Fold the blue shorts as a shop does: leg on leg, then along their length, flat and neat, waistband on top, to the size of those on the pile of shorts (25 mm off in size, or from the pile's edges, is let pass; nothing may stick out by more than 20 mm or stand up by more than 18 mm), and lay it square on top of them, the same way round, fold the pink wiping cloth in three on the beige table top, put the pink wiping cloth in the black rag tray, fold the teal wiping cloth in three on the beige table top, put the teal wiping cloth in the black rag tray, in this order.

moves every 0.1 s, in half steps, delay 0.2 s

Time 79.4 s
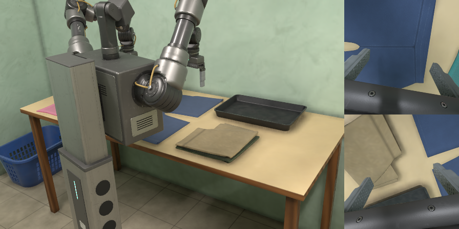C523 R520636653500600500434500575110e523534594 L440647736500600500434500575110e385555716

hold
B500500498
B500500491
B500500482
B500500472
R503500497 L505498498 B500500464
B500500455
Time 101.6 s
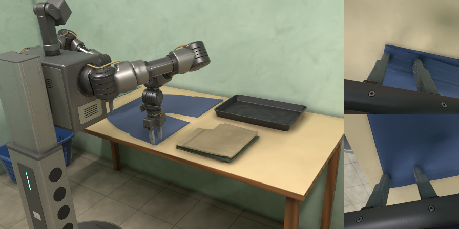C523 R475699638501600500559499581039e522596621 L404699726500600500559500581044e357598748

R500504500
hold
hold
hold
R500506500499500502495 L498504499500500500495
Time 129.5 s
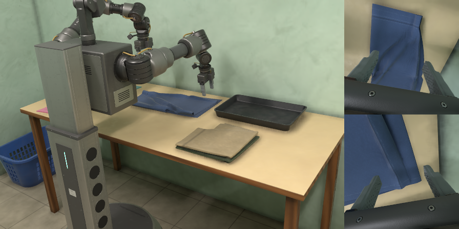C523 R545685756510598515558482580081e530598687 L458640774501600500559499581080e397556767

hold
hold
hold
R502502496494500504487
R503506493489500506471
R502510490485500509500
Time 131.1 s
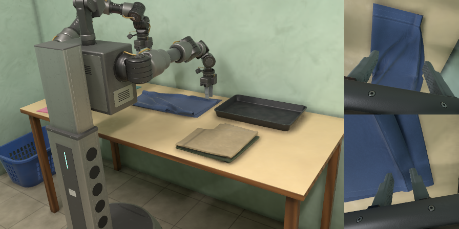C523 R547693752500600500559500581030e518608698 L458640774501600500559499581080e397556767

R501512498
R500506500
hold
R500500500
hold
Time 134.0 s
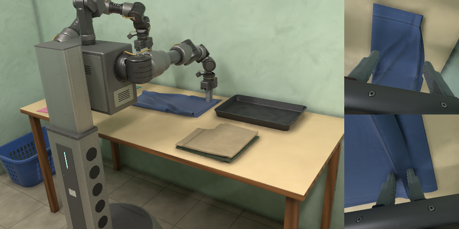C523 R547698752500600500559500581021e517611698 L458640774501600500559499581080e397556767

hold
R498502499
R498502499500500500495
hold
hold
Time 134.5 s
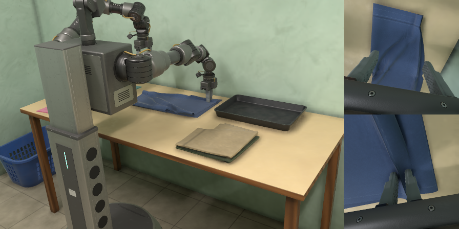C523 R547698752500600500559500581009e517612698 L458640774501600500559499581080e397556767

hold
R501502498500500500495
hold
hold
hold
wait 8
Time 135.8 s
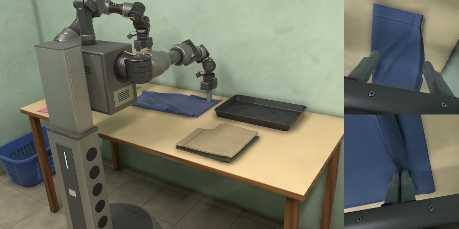C523 R547698752500600500559500581003e517612698 L458640774501600500559499581080e397556767

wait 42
R500498500
R502492501
R501490503
R501490503
hold
R500496500
R500498500
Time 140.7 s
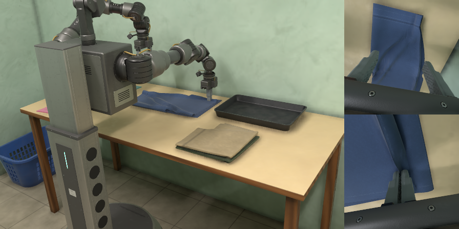C523 R547696752500600500559500581002e516611698 L458640774501600500559499581080e397556767

hold
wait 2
B504500500
B514500500
B525500500
B527500500
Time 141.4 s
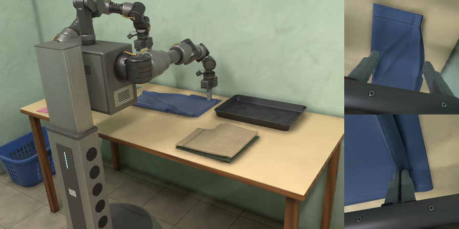C523 R547696753500600500559500581002e518611700 L458639775501600500559499581080e398556769

B517500500
R500500500500500500490
R495490491
hold
hold
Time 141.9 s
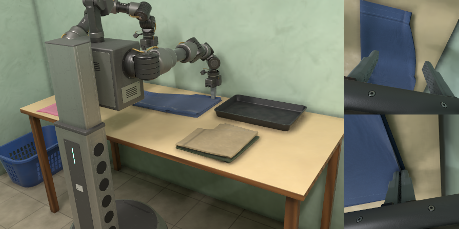C523 R554697761499600499559501581002e522610706 L464640783500600500559500581080e402556775

hold
hold
hold
hold
R497494497501500498500 L496494494
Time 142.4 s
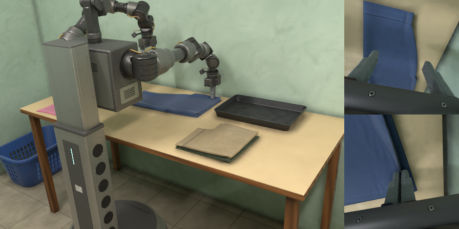C523 R553697760499600499559501581002e522611706 L464640783500600500559500581080e402556775

hold
hold
hold
hold
hold
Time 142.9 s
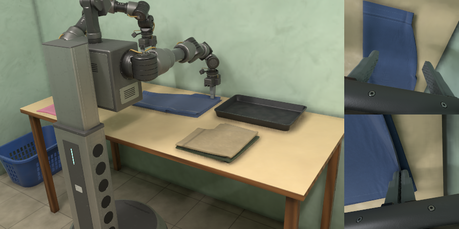C523 R553696760500600500559500581002e522611706 L464640782501600500559500581080e402556775

R501502498503500497510
R503502503509500493514
R507500505512500492500
R508494507515500491510
R507494509515500489500
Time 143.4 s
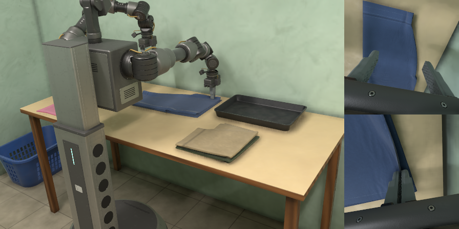C523 R553697760503600503559495581016e528608702 L463640782501600500559499581080e402556775

R504494510515498489500e543496464
R505498509515498489500e538500466 Le500500500
R508498507515500489503
R509494510515500489500
R505502509515500491500
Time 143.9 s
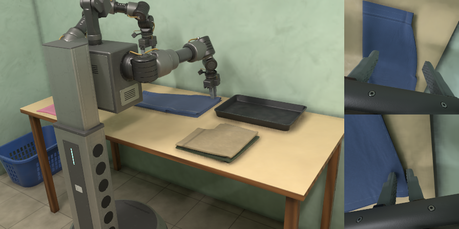C523 R555695762512598516557480580022e538606693 L463639782501600500559499581080e402556774

R506498511515500491500
R505498509512500492500
R502500505
R502500501503500499500
hold
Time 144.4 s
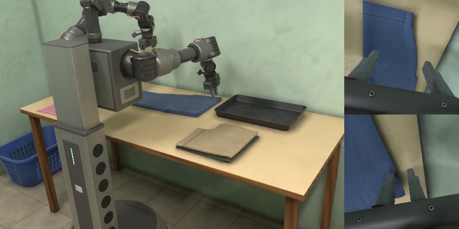C523 R556695765520594527555466576022e542606689 L464640782501600500559500581080e402556775

R500500500
hold
R500496500500500500503
R500490500
R499482497497500501509
R497476497
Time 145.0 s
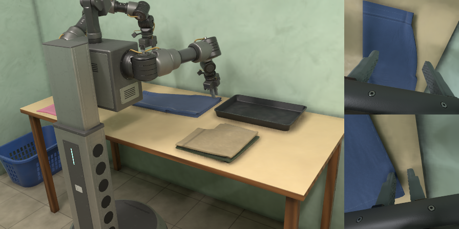C523 R556694765520594528555466576025e542606689 L464640782501600500559499581080e402556775

R495472496497500503507
R494468493497500503500
R493468491494500504504
R492470488494502504500
R487472488494502504504
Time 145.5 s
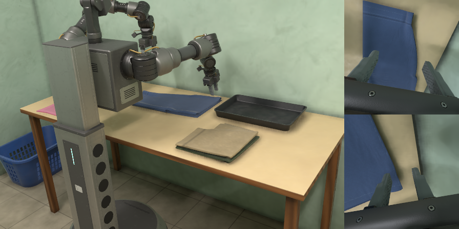C523 R555688763518595525556469577042e542601689 L464640782501600500559499581080e402556775

R484474487494504504500
R478474485494508504504
R475472483495512507500
R470474479495516507503
R464474477493518506500
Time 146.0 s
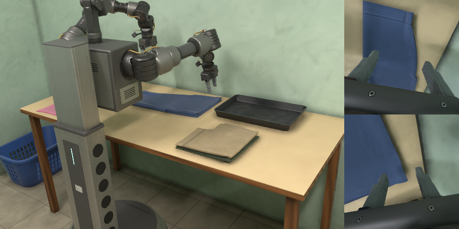C523 R551681760515597520561475575050e542596688 L463640782501600500559499581080e402556775

R458474476493520506503
R454476475494524508500e496474498
R449478471494526508500e494464498
R446478469494528508500e489454500
R440478467494532510504e487454501
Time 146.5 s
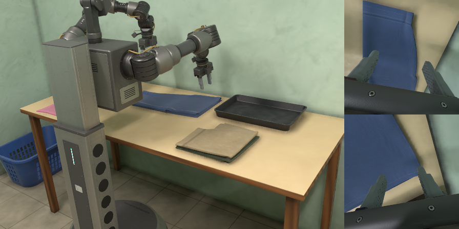C523 R540675754512598512576483563056e542590687 L463640782501600500559500581080e402556775

R436478465494536510500e487458501
R435480464494536510500e492470499
R433482464494538510500e492472499
R435486464494536510500e492476499
R440486467494534510500e493476497
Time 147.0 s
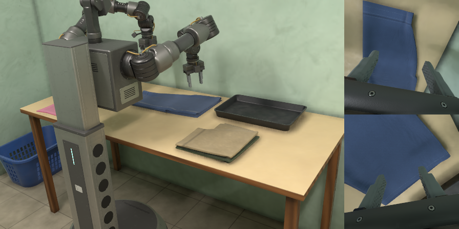C523 R524670745506600505592492538060e539581687 L463640782501600500559499581080e402556775

R449490472494528508500e492478499
R459492479495522507500e492480499
R472496484498514506500
R486498492499508502500
R496498498
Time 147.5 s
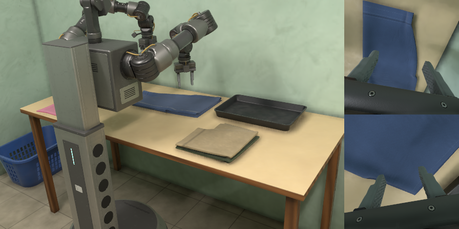C523 R512667738500600500599500517060e537576687 L463640782501600500559499581080e402556774

hold
hold
B500500496
B500500483
B500500465
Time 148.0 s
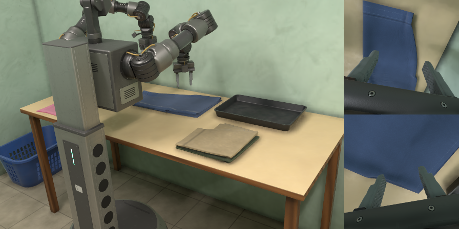C523 R512667738500600500599500515060e537576687 L464640782501600500559499581080e403556774

R504500495 L505500498 B500500449
R507500494 L507500494 B500500438
B500500432
B500500432
B500500438
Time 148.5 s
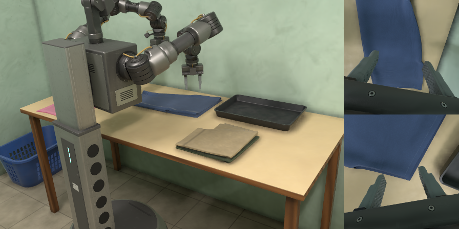C523 R529667714500600500600500495060e542576662 L491640767501600500574500567080e426556773

B500500450
B500500465
B500500483
R496500505 L496500505
hold
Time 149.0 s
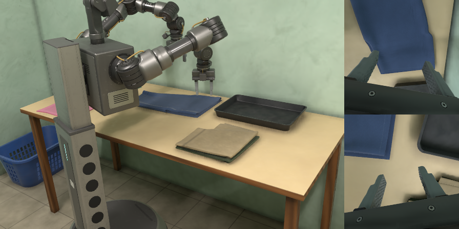C523 R536667697500600500598500481060e542576640 L506640754500600500583500556080e445556769

hold
hold
hold
R490500504500502500500 L501506503500508500500
R476500512500504500500 L501514509500516500497
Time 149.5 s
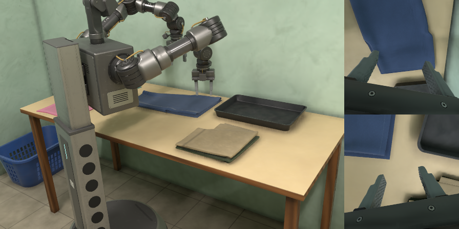C523 R536667698500600500598500481060e542576641 L505640755501600500583499556080e445556769

R464500520500508500500 L503522514500524500500
R456502523500510500500 L507526516500528500500
R448504526500512500500 L508532516500534500496
R443504528500512500500 L508536518500538500495
R442506530500512500500 L507538520500538500500
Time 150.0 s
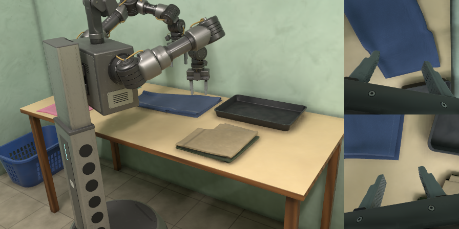C523 R527667702500600500597500475060e540576647 L506645758501600500593500538074e446559770

R442508530500512500500 L508536518500538500500
R446510527500512500500 L508538518500536500500
R448510526502512501500 L508538516502536501496
R450510527501510503500 L508538516502534501500
R451512525499510502500 L508538516500532500500e511530509
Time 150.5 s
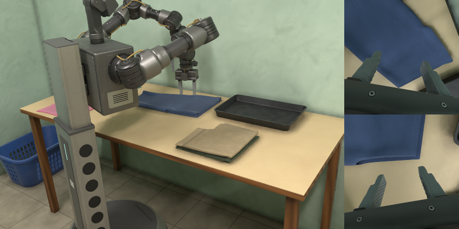C523 R513669710500600500593500464060e535579657 L508655763500600500600500506068e449564771

R453512526500510500500 L509538519500530500500e508534512
R453512526500510500500 L508540518500530500497e509534510
R455514525500510500500 L508540516501528498500e510530506
R456514523500510500500 L509540515501526498500e510530506
R459516522500510500500 L511538515500526500500e511532505
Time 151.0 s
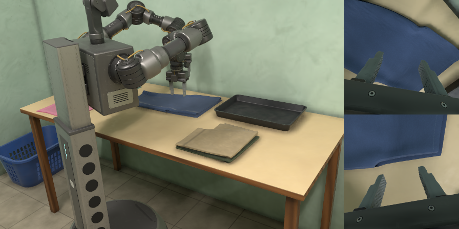C523 R501673716500600500590500456060e529582666 L510665768500600500598500478065e452572772

R460516523500510500500 L508540516500524500500e513538505
R460520523502508501500 L508540516500524500500e510542508
R463524522502508501500 L509542515500522500497e508542507
R466526519500508500500 L510540513500520500500e510536502
R469528518500506500500 L508536512500518500500
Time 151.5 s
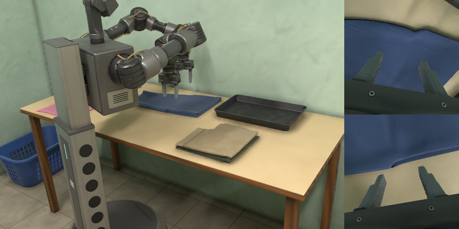C523 R490678722500600500586500448060e522587674 L513676772500600500590500457065e455582774

R472528515500506500500 L506532511501516498500
R477524514500506500500 L507530509501514498500
R480522511 L505526509500510500500
R484520508500504500500 L504524506500508500500e507522499
R486516507 L505520504500506500500e504522502
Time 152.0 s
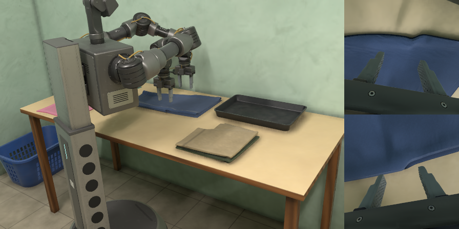C523 R483685726500600500583500445060e517592680 L514684775500600500584500446062e457588773

R489512506 L505516504500506500500e504522502
Le502514501
R497502501
hold
hold
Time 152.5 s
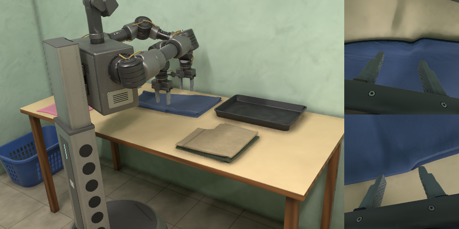C523 R482687727500600500583500444060e515594682 L515687775500600500582500443062e458592773

hold
R499508502500502500500 L500508500
R499514502 L500514500
R501520503 L501520503
R501520503501500498500 L501520503
R502520501 L501520503501500498500
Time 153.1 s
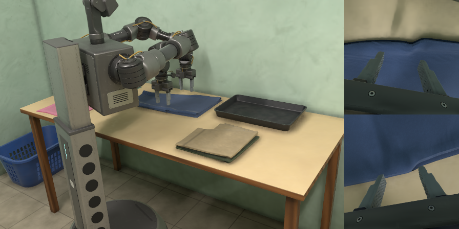C523 R482689727500600500582500443060e515596682 L515689775500600500582500443062e459594773

R502520501 L501520503
R501518503 L501518503
R501518503 L502518501
R501514503 L502514501
R500510500 L500510500
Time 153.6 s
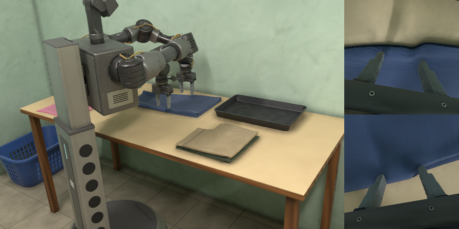C523 R482694728500600500582500443060e514600683 L515694776500600500582500443062e459597773

R500506500
hold
R500500500
hold
hold
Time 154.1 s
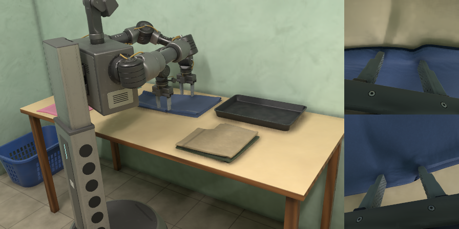C523 R482696728500600500582500443060e514601683 L516696776500600500582500443062e459598773

R500502500 L499502502
R500504500 L500506500
R500506500 L500508500
R500508500 L500510500
R500508500 L500510500
R499506497 L500510500
R499504497500500500500 L500508500
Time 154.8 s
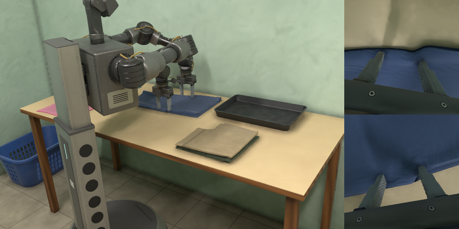C523 R482697728500600500582500443060e514602683 L516697776500600500582500443062e460600773

R499504497 L500508500
R499506497 L500510500
R501506498
R501506498
R503506499
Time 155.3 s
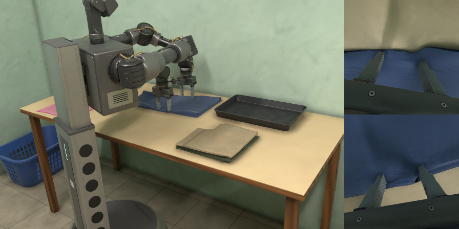C523 R482697728500600501582501442060e514602683 L516699776501600500582500443062e460601773

hold
hold
hold
R500504500500500500490 L500510500500500500490
R500506500500500500490
R502506501500500500490
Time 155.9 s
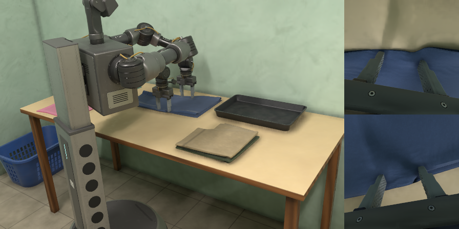C523 R482698728500600501582500443060e514603683 L516699776501600500582500443062e460601773

R503506499498500499490
hold
R502506501498500499509
hold
R503506499500500500500
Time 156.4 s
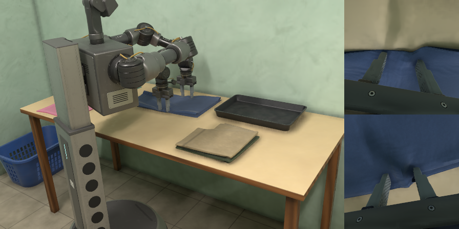C523 R482698728500600500582500442043e514603684 L516699776501600500582500443053e460601773

hold
hold
R500508500498500499490 L498510499499500502490
R500508500498500499490
R500508500500500500490
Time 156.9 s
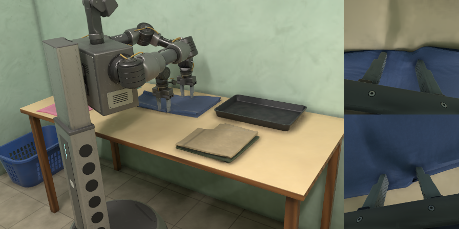C523 R482698728500600501582500442051e514603683 L516698776501600500582500443053e460601773

hold
R503508499498500499490 L499510502500500500490
R502508501498500499490
R502508501 L499510502
hold
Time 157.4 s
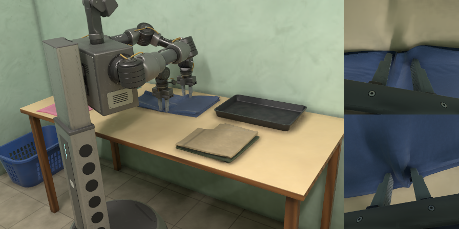C523 R482698728500600501582500442033e514603683 L516698776501600500582500443034e460601773

R502508501500500500490 L499510502500500500490
R502508501498500499490
R502508501498500499490
R502510501
R502508501500500500490 L500510500499500502490
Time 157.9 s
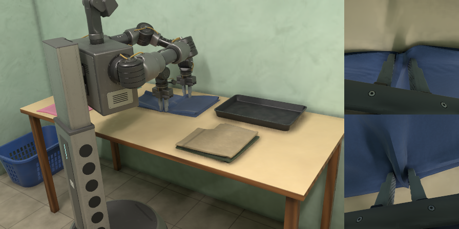C523 R482698728500600500582500442024e514603684 L516698776501600500582499443025e460601773

R502508501500500500490
L500512500
hold
R502510501499500502492 L500510500500500500492
hold
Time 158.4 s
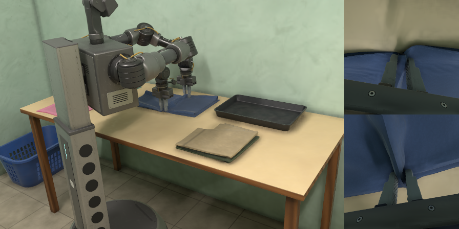C523 R482698728501600501582500442016e514603684 L515699776501600500582500443017e460601773

R500508500
hold
L502512501500500500496
hold
L503510499
L503510499500500500504
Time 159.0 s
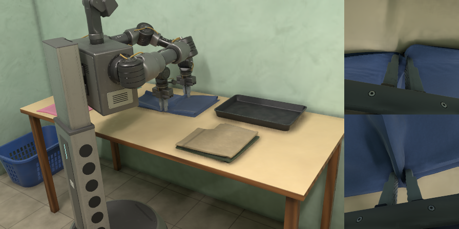C523 R482698728500600501582500442012e514603683 L515699776501600500582500443012e460601773

R500508500500500500495 L503510499500500500490
R500510500500500500495
R502508501500500500495
R502508501497500501495
hold
